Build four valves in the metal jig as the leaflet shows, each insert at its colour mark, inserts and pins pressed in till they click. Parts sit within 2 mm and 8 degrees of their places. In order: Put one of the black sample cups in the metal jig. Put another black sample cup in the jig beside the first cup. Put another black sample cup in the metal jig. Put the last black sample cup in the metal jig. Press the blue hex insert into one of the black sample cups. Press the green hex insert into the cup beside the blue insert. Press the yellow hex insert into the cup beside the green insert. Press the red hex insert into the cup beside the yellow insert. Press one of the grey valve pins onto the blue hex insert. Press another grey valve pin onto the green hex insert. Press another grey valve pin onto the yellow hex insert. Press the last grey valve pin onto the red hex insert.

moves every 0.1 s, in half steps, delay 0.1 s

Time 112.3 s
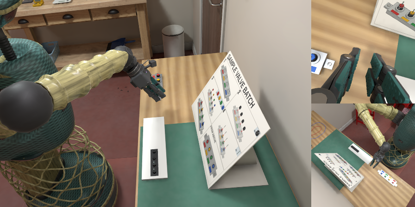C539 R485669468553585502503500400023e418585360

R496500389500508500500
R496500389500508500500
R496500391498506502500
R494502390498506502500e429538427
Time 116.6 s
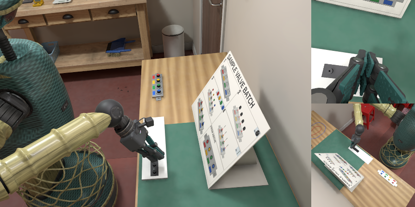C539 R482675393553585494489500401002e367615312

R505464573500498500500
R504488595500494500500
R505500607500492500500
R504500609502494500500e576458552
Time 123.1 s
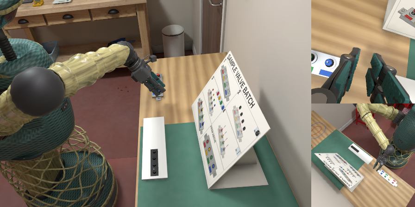C539 R485669478553585502503500400023e421583367

R495502393500506502500
R497500393498506500500e440528416
R497498395498506500500e438532420
R497500395500506500500
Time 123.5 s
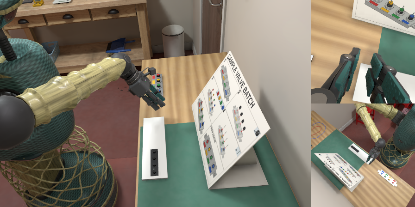C539 R484669455553585500499500400023e408588348

R495502393500506502500
R495500393498506502500
R495500395498508500500
R495500393
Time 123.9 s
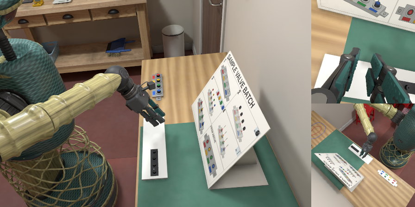C539 R483670431553585498495500400023e393595332

R495500393500506500500e425548440
R497500393500508500500e430550447
R497500395498508500500e431548453
R495500397498506500500
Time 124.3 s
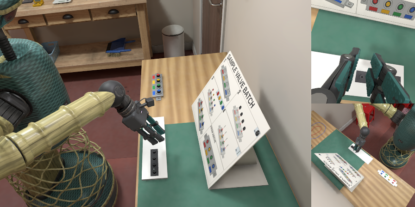C539 R483670408553585496490501400023e376606318

R496506407498504500500
R497516425498504502500
R500524456
R500526482
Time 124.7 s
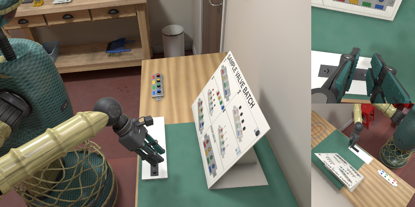C539 R482671388552585493487500401023e363615311

R500518498500502500500
R500506502
hold
hold
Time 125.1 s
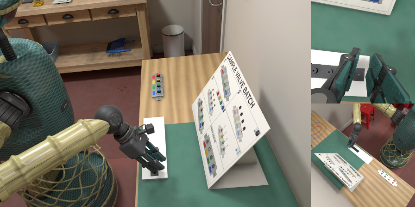C539 R482675385552585493486500401023e362617310

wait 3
R500498504
hold
hold
R500500500
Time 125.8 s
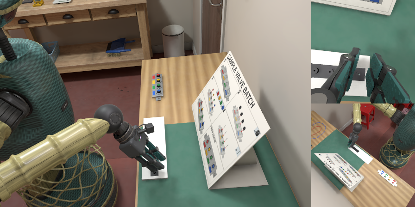C539 R482675386552585493486500401023e362617310

R500502500
R500512500
R500522502
R500520502
R500510500
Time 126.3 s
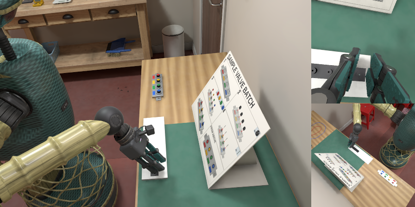C539 R482678386552585493486500401023e363618310

R500502500
hold
R500500502500500500477
hold
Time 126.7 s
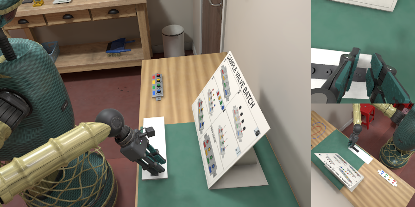C539 R482679385552585493486500401023e363618310

hold
R500498500
hold
hold
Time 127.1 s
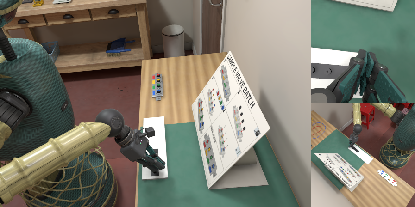C539 R482679386552585493486500401001e363618310

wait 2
R500492502
R500484502
R500476502
R499472506
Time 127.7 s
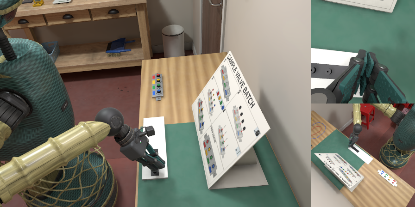C539 R482677386552585493486500401001e362617310

R501460524498498500500
R502454551
R504466583500496500500e549458528
R505488603500494500500
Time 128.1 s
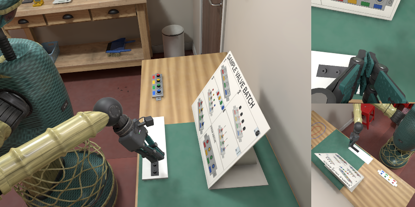C539 R482669391552585493487500401001e365612312

R504500611500492500500
R504500613502492500500
R502500613502492500500
R504500611500492500500e575460558
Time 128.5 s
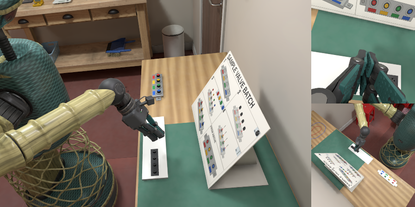C539 R483668414553585495491499400001e380601322

R504500611500494500500e577464560
R504500611502494500500
R504500611502492500500
R502498611500492498500
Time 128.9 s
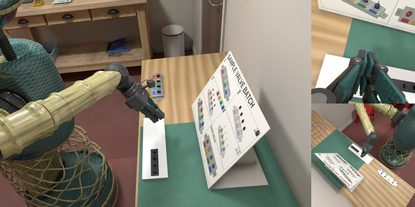C539 R483668438552585497496499400001e397592336

R502498613500492498500
R504500613502492500500
R504500609502494500500e564482583
R502500609502494500500
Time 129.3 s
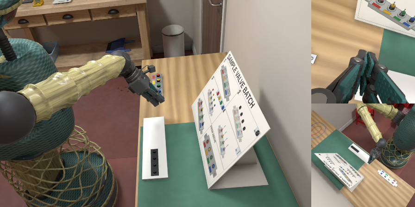C539 R484668462553585500502499400001e412585354

R502500611500492500500
R504500613500492500500
R504500609502494498500
R502500609502492498500e545496588
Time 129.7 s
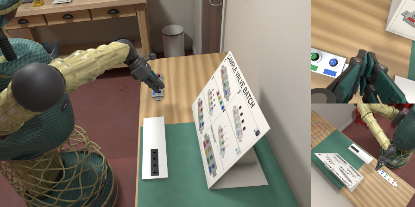C539 R485668486552585502506499400001e424581375

R502500611500492500500e545500594
R504500611500492500500
R504498611502494498500
R503500607502494498500
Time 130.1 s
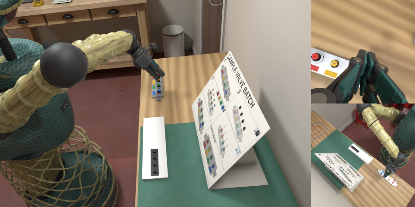C539 R485668510552585505511499401001e434580396

R502506597502494500500
R502514581500494500500
R502524547
R501528520
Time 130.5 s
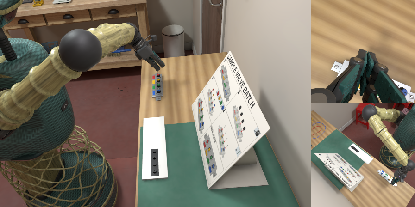C539 R486670531552585507515499401001e439581415

R501518504
R500506498
hold
hold
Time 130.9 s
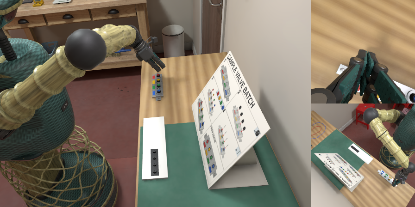C539 R486674534552585508516500401001e441582418

hold
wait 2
R500500498
hold
hold
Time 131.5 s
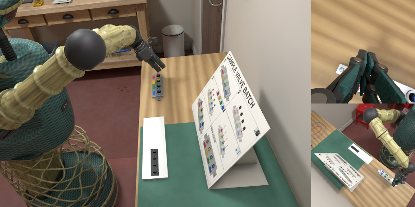C539 R486674534552585508516500401001e441582417

hold
R498504502
R498510502
R500512500
R500510500
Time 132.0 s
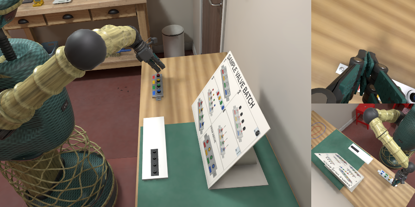C539 R486675534552585508516499401001e441583418

hold
hold
hold
R500506500
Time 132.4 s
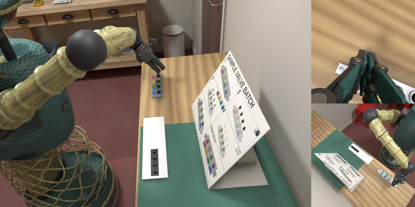C539 R486676534552585508516500401001e441583418

R500512500
R502516500
R502516500
R502510500
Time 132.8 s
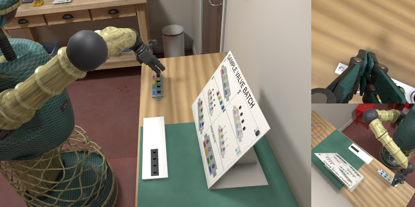C539 R486678534552585508516500401001e442584418

hold
hold
hold
R500498500
R500492500500500500517
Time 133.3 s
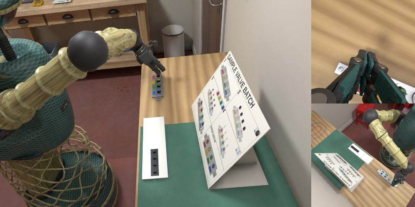C539 R486678534552585508516500401001e442584418

R500492500
hold
hold
R500494502
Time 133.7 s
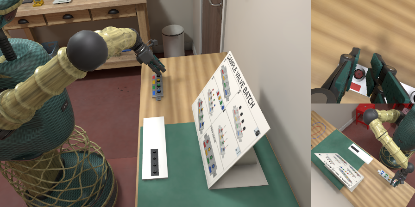C539 R486677534552585508516500401023e442584418

R498476500
R494458497500500500540
R478444479500500500540
R461440461500500500540
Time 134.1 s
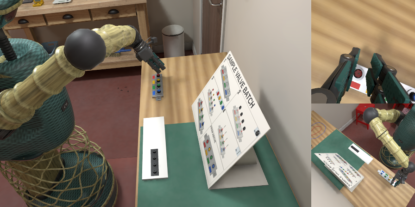C539 R485672533552585508516500401029e440581417

R442446444500500500540e462468433
R433458437500500500530e463474429
R437470440e462476435
R446474447
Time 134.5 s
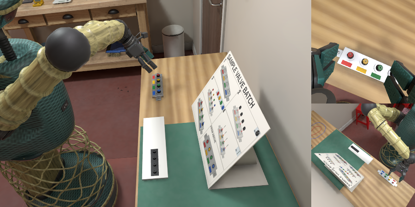C539 R474661522552585509516500401100e432575404

R460480463
R475488475
R487496488
hold
